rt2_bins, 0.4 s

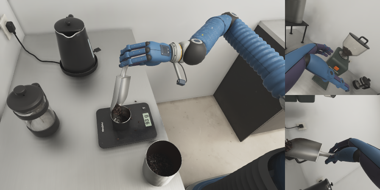R 665 -471 235, 84 -29 -45, 53 41 74, 3, tips 16 36 145, 24 59 143, 6 48 143, -11 50 139. L 639 87 411, 59 -75 -30, -75 -65 15, 116, tips 15 27 139, 23 -111 142, 6 -111 142, -11 -112 137. Camera 740 -33 641, -20 -58 -79, -97 22 8

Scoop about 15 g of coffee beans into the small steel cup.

0 124 131 128 120 115 136 254 128 128 128 128 128 128 128 128 128 128 128 128 128 128 128 128 128 128 0 128 128 128 128 128 128 128 128 128 128 128 128
